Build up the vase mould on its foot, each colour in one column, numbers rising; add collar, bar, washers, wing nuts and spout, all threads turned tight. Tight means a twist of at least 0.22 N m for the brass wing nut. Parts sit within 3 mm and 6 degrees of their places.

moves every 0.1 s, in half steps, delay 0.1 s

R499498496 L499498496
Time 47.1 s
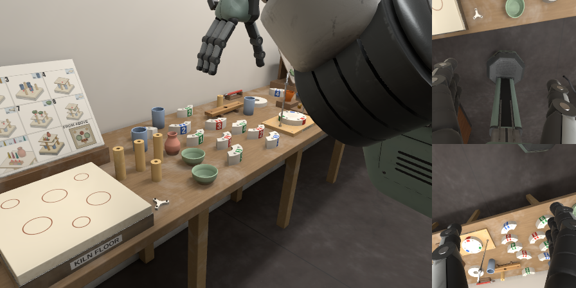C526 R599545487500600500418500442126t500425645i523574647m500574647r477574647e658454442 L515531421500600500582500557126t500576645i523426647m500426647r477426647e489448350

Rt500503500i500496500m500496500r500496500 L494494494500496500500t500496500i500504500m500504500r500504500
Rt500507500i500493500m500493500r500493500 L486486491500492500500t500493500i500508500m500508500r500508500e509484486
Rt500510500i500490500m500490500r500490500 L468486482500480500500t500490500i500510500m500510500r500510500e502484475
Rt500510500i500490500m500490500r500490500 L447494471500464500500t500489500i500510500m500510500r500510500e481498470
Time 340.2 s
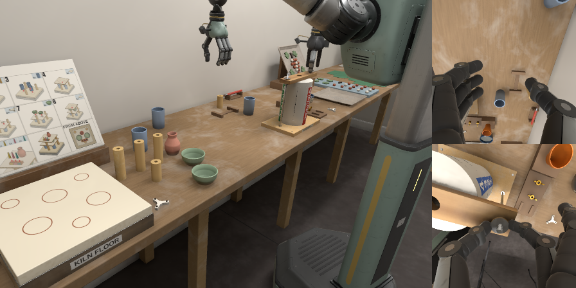C526 R617570611500600500533500595022t500473645i523582642m500513646r477591638e684471630 L504557570500600500426500568064t500542646i523461647m500460647r477461647e518471499

Rm500502500
Rt500496500m500504500
Rt500492500i500507497m500510500r500504497
Rt500491501i500511494m500515501r500506495
Rt500491501i500512492m500516501r500508493
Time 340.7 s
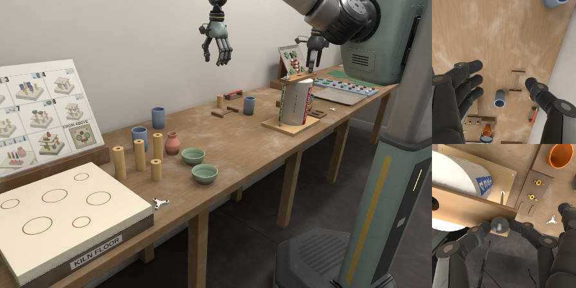C526 R617570611500600500533500594025t500472644i523583642m500515646r477591638e684472630 L504557570500600500426500568064t500542646i523461647m500460647r477461647e518471499

Rt500492501i500512491m500510501
Ri500510493m500501500r500506495
Rm500497500
Ri500503497r500503498
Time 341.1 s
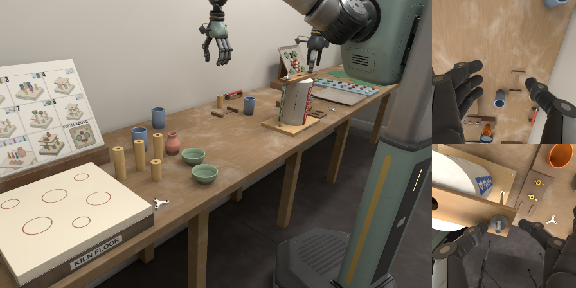C526 R617570611500600500533500594046t500466644i523599632m500529647r477600631e684472630 L504557570500600500426500568064t500542646i523461647m500460647r477461647e518471499

Rt500495501i500501499
Ri500501499
Rt500496501
hold
hold
Rt500497501
hold
hold
Rt500498501
hold
hold
Rt500498501
hold
Rt500498501
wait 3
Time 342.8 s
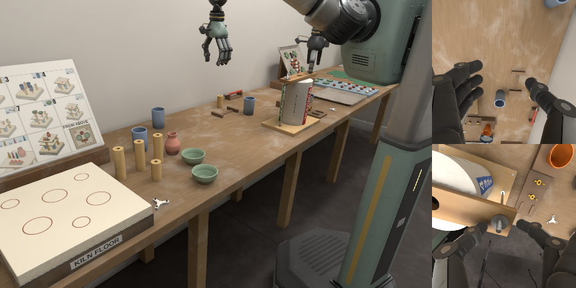C526 R617570611500600500533500594043t500466645i523602629m500526647r477602629e684472630 L504557570500600500426500568064t500542646i523461647m500460647r477461647e518471499

Rt500498500
Rt500499500
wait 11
Rt500499500
hold
hold
Rt500500501
hold
hold
hold
hold
R503488499t500502500m500499500
R503470499t500505500m500496500e501478490
R503444499t500506499e509466482
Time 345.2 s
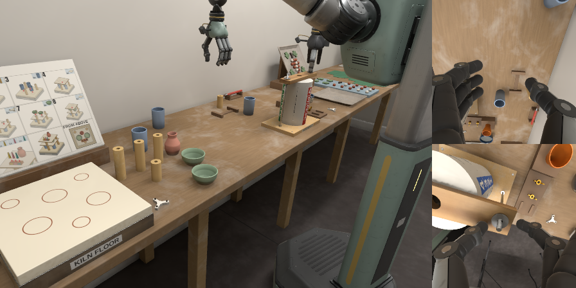C526 R617568611500600500533500594042t500467645i523602629m500526647r477602629e684471630 L504557570500600500426500568064t500542646i523461647m500460647r477461647e518471499

R504426501t500506499e515462480
R509438510500498500500t500506500
R517468523500496500500t500505500m500499500
R530510542500494500500t500501500m500497500
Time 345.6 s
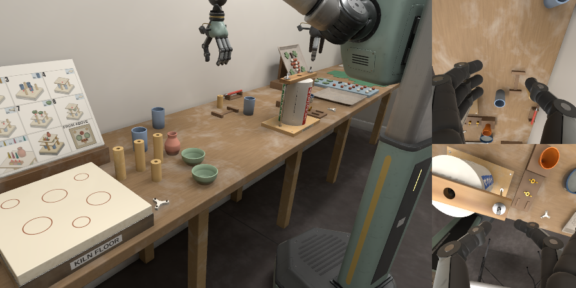C526 R617556612500600500532500595033t500472645i523602629m500523647r477602629e688464626 L504556570500600500426500568064t500542646i523461647m500460647r477461647e518470499

R540542556500494500500t500504499i500496503m500492498r500498502
R541564559500494500500t500501500i500501500m500499500r500500499
R538574554500494500500t500502500m500502500
R532582543500494500500m500504501r500502498
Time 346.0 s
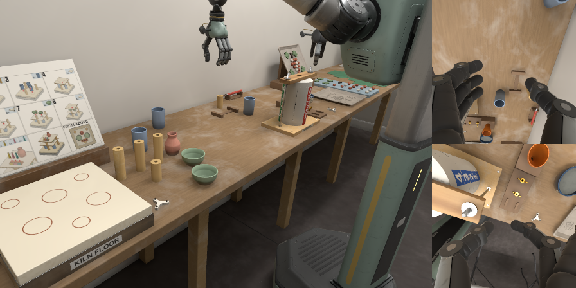C526 R625566624500600500527500596025t500476645i523601630m500518646r477600631e695469629 L504557570500600500426500568064t500542646i523461647m500460647r477461647e518471499

R524590534502496501500r500502498e502546520
R519594524502498501500e493546519
R517598519502498501500e489552519
R512600513
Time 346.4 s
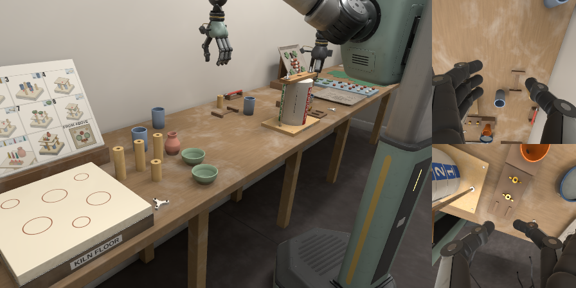C526 R630585631500600500524500597027t500477645i523603629m500521646r477599633e697479634 L504556570500600500426500568064t500542646i523461647m500460647r477461647e518471499

R509602510r500503498
R507596505
R504590501r500504496
R502566501
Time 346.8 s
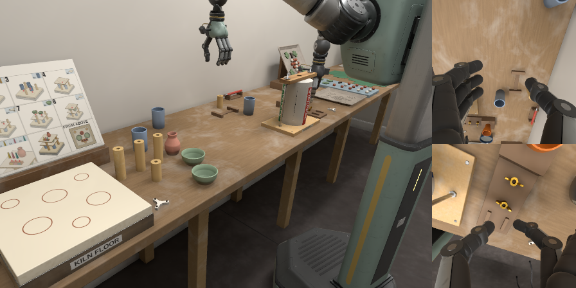C526 R631608633500600500524500597027t500477645i523603629m500521647r477600631e693492638 L504557570500600500426500568064t500542646i523461647m500460647r477461647e518471499

R503540499r500502498
R503518497500498500500
R501504498
hold
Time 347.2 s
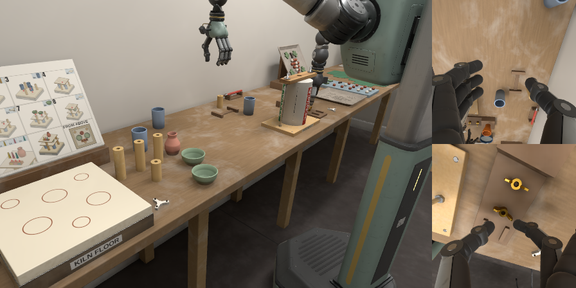C526 R631616634500600500523500597027t500477645i523603629m500521647r477602629e691499639 L504557570500600500426500568064t500542646i523461647m500460647r477461647e518471498

hold
R500512500
R498526499e499534504
R498534499
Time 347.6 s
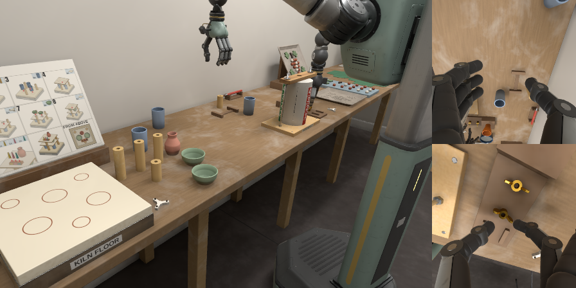C526 R631618634500600500523500597027t500477645i523603629m500521647r477603629e690500639 L504557570500600500426500568064t500542646i523461647m500460647r477461647e518471499

R500536500
R500528500
R503518499
R503508499
